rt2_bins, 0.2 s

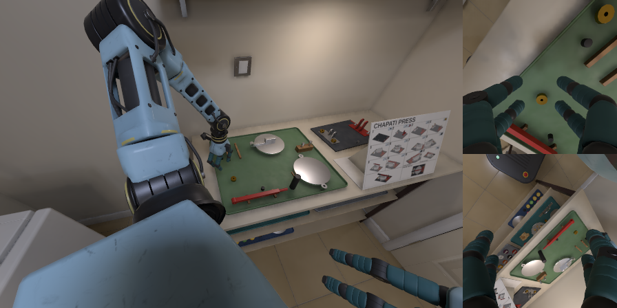R 263 -25 1157, 1 39 -92, -48 81 34, 112, tips 19 -66 131, 19 66 131, -19 66 131, -19 -66 131. L 278 486 921, 0 0 -100, 89 46 0, 42, tips 18 29 131, 19 -29 131, -19 -29 131, -19 29 131. Base. Head 60 46. Camera 92 71 1437, 35 60 -72, 87 -50 0

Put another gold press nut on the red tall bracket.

0 128 128 128 128 128 128 0 128 128 128 128 128 128 128 128 128 128 128 128 133 112 127 128 128 75 160 128 128 128 128 128 128 128 128 128 128 128 128 128 128 128 128 128
